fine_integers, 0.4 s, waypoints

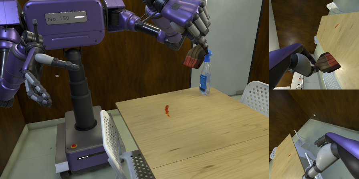R 756 -71 979, 55 74 -39, 64 -68 -37, 168, tips 26 -19 216, 37 182 218, 7 183 219, -22 184 213, -49 181 180. L 849 571 1089, 12 65 -75, -99 1 -15, 0, tips 27 -67 218, 30 -95 221, 11 -79 110, -18 -75 98, -39 -74 89. Camera 1632 -2 1272, -88 26 -40, 31 95 -6
75583,-7091,97932,-20969,-5503,-11238,16800,2626,-1857,21617,3684,18239,21830,699,18314,21928,-2188,18385,21280,-4909,18077,18001,84874,57108,108932,-18066,17178,5106,0,2719,-6670,21812,2971,-9541,22117,1124,-7877,10962,-1784,-7482,9776,-3860,-7371,8882

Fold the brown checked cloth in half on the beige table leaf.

75758,-6950,97722,-20984,-5492,-11234,16800,2615,-1849,21619,3689,18233,21832,692,18310,21930,-2195,18379,21282,-4912,18071,18005,85029,57209,108395,-18112,17257,5156,0,3053,-10381,20357,3612,-5583,20400,1126,-7875,10959,-1743,-7500,9758,-3764,-7360,8893
